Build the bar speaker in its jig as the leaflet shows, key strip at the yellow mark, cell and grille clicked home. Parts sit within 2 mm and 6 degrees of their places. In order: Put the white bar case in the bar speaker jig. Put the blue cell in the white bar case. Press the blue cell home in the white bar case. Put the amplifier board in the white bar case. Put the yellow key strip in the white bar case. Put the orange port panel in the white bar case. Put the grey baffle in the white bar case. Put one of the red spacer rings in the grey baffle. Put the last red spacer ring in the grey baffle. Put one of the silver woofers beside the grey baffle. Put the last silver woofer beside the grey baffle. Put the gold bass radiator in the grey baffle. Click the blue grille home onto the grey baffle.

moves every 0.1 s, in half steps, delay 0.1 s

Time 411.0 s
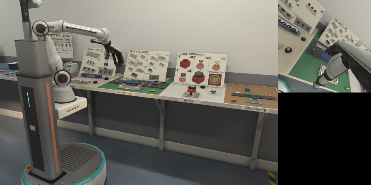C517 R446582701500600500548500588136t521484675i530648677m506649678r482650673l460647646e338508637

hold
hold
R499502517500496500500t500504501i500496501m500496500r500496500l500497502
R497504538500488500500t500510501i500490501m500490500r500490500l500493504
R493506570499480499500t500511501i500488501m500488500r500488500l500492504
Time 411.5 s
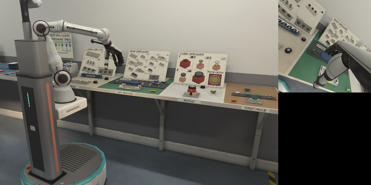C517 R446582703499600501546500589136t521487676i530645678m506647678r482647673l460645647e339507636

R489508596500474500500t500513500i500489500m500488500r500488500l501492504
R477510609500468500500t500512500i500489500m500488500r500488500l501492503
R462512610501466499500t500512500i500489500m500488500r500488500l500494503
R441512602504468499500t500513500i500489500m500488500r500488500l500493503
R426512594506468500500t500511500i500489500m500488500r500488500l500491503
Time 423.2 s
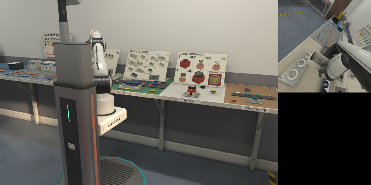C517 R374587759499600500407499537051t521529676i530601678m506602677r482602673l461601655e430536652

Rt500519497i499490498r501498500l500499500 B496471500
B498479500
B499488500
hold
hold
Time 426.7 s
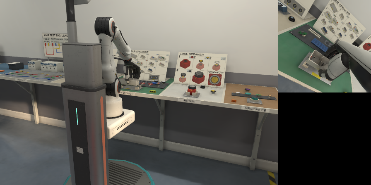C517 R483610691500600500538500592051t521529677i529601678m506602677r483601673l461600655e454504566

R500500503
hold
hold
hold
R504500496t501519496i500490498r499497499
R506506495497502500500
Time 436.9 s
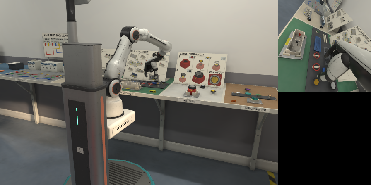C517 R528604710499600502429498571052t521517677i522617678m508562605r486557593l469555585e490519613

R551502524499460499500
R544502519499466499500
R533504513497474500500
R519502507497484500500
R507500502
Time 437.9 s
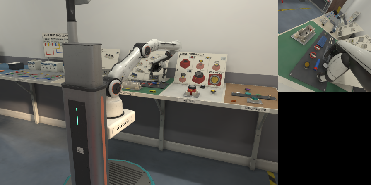C517 R542605716498600501408497540052t521516677i522617678m508562605r486557594l470555585e507543631

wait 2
R494506497
R492518497
R486534496501498499500
R485546495
R486544496
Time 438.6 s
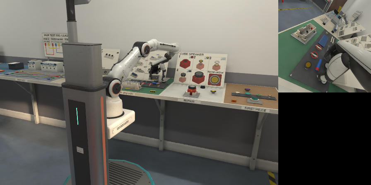C517 R540610716498600501408498540052t521516677i522617678m508562605r486557594l470555585e506541630

R490538495500498500500
R494524497
R499512499
hold
hold
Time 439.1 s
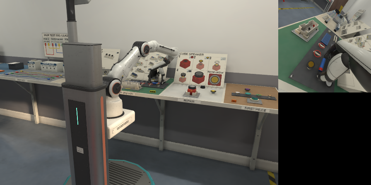C517 R539619715498600501408498539052t521516677i522617678m508562605r486557594l470555585e505540630

hold
Rt500506500i500495500
Rt500511500i500489500
Rt500512500i500488500
Rt500500499i500499500
Rt500503499i500496499m500500499r500500499l500500499
Rt500508499i500492499m500500495r500500496l501500496
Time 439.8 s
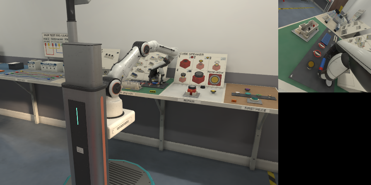C517 R539618715498600501408498539039t521525677i522608678m509562605r486557594l470555585e505540630

Rt501513498i501487498
Rm500500495r500500496l501501496
R499496499t501513498i501487498m500500496r500500496l501501496
R499492499m501500496r500501496
R494482497501506499500m501500496r500501496l500501497
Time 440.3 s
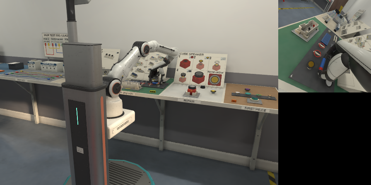C517 R539618715498600501408498539038t522526676i522607678m509562599r486557589l470556580e505540630

R488472495500516497500m500500496r500501496l500501497
R476460489499532496500m500500496r500501496l500501497
R465450485499548496500m500500496r499501496l500501497
R458448484497558494500
R454452485497564494500m500501497r499502498l500501498
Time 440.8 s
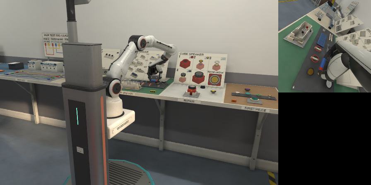C517 R535612714500600500416500554038t522526676i521607678m509562593r486558582l470558575e497528622

R453462483496566496500
R453474481496568496500
R454486482496566496500t500513498m500501499r500502499l500501500
R456492484496562496500
R460494485496558496500
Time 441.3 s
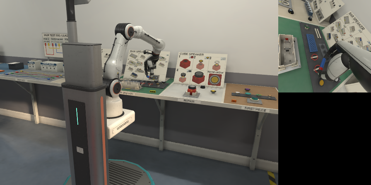C517 R522603709502600493468508594038t522526676i521607678m509563589r486560580l469559572e477510604

R461496487496554498500
R464496487496552498500
R464496487496550498500
R464496487494550500500
R465498485494550500500
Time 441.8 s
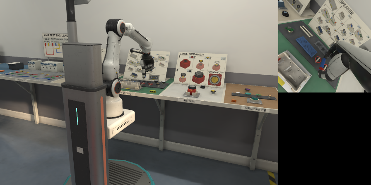C517 R513603706498599488514512598038t521526676i521607678m509564589r486561579l468560572e466506593

R467498487496550501500
R467498487494550503500
R465498485494554503500
R460498482493560504500
R456498481493564504500
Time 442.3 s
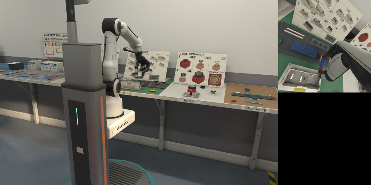C517 R503603702489598487558518579038t521526676i521607678m509564589r486561579l468560572e461504588

R457498479494566505500
R458500481494566505500
R458500481494566508500
R457500479494566508500
R457500477497566508500
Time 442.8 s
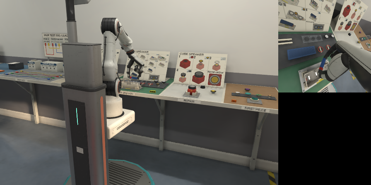C517 R490603697476597495594524525038t521526676i521607678m509564589r486561579l468560572e459504589

R459504478497562508500
R459510478498560510500
R467514481498550507500
R477514486497534506500
R488510492497518506500
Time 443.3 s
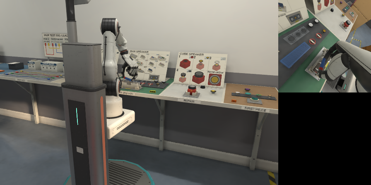C517 R479604693472595511591531471038t521526676i521607678m509564589r486561579l468560572e458505591

hold
hold
hold
hold
hold
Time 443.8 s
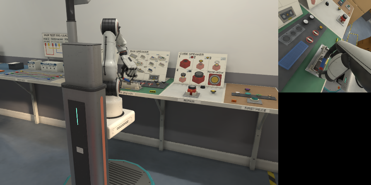C517 R477606692470595512587532463038t521526676i521607678m509564589r486561579l468560572e458505593

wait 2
R501502499
R501506501
R501514501
R500518500
R499518499
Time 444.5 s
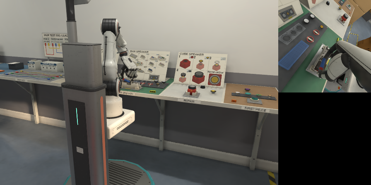C517 R477608693470595512587532463038t521526676i521607678m509564589r486561579l468560572e458505594

R499514499
R500512497
R501508499
hold
hold
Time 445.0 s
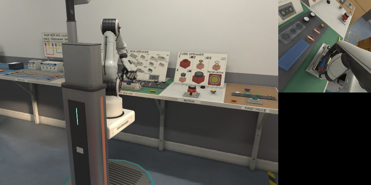C517 R477612693471595512587532463038t521526676i521606678m509564589r486561579l468560572e458506595

hold
Rt500507499i501494499
Rt500499500i500499500
Ri500501500
Rt500499500i500502500
Rt500499500
hold
R499496499i500501500
R499490499
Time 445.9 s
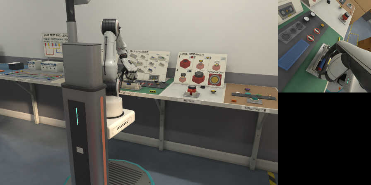C517 R477612693471595512587532463042t521523676i521608677m509564589r486561579l468560572e458506595

R493484501497500494500i500501500
R483478505494500484500m500499503r500499502l500499502
R471480510490500474500m500498509r500498506l501497504
R462486515486500467500m500497511r500495507l501497508
R462492515486502467500m500499510r500498508l501499504
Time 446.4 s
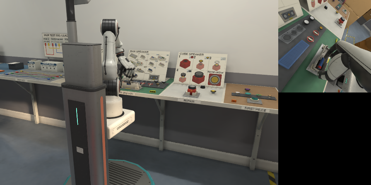C517 R474608694481598508590521462042t521523676i521610678m509563592r486560582l468558574e456506598

R473496509489502475500m500500507r500500505l501500502
R486500502494500487500m500501505r500501505l501500502
R496500501497500494500r500500503
Rr500500503l500500502
Rr500499502l500500502
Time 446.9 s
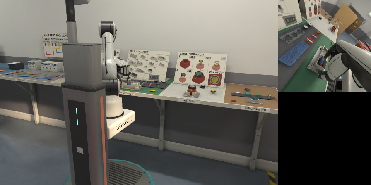C517 R469607696501600500592499460042t521523676i521610678m509562605r486558591l469557581e452509608

Rl500500502
R497500500r500500501
R490504501l501499502
R487510504
R487518504
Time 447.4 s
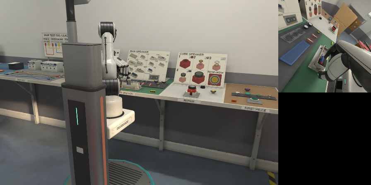C517 R467608696500600500592500460042t521523676i521610678m509562605r486557594l470556584e451510609

R491522502
R497522500
R500518497
R500520497
R500524497i501501501
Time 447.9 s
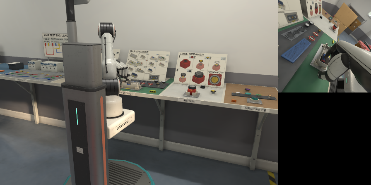C517 R466612697502600500592499460042t521523676i521609677m509562605r486557594l470556584e450511611

R500526497
R502518496
Ri500503502
hold
Ri500505502
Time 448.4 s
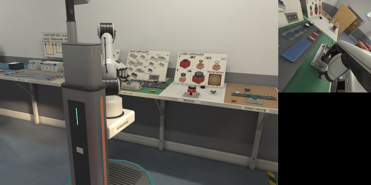C517 R466613697503600500592497460041t521523676i521607678m509562605r486557594l470556584e450511612

R502520496i501505501
R502514496i501506501
R502500496
R502478496i500506501
R503448494i500505500
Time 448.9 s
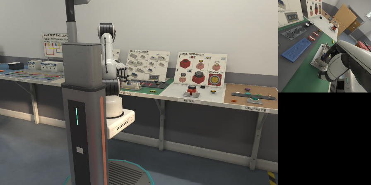C517 R465613697502600499592497460043t521523676i522611679m509562605r486557594l470556584e450511612

R500434494i499499499
R499446493i499497499
R499470496
hold
R501498499
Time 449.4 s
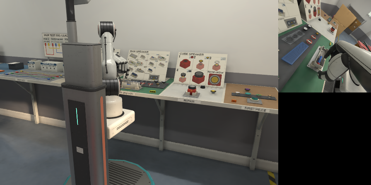C517 R465601696500600500592500460043t521522676i521611678m509562605r486557594l470556584e451509607

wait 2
Rt500499501i500501501
Rt500491502i500511502
Rt500478502i500524501
Rt501470499i501530498
Rt501474497i501524496
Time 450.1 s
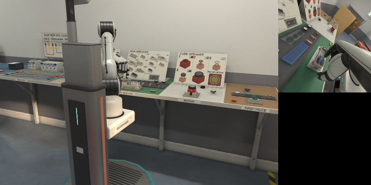C517 R465601696500600500592500460052t521517678i521618680m509562605r486557594l470556584e451509607

Rt500483497i500514497
hold
Ri500502500
hold
Rt500501500i500499500
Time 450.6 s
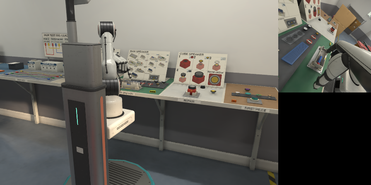C517 R465601696500600500592500460100t521484675i521649676m509562605r486557594l470556584e451509607

R504500504499500499500t500506501i500495501
R509500513495498494500t500511501i500491501
R517502531489498488500t500515501i500491500
R523506549484498479500t500513500i500494498
R532508565479496473500t500513500i500497498
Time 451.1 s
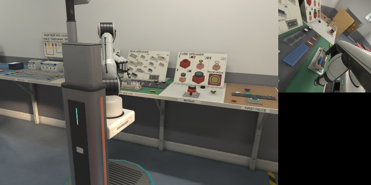C517 R467601699505600496592494461081t521496676i521634680m509562605r486557594l470556584e450511613

R536510573477494472500t500513500i500495499
R536510570479496471500t500513500i500490500
R534510564480496472500t500512500i500489500
R527510554484496477500t500510497i500488500
R521506535490496482500t500509491i500488494
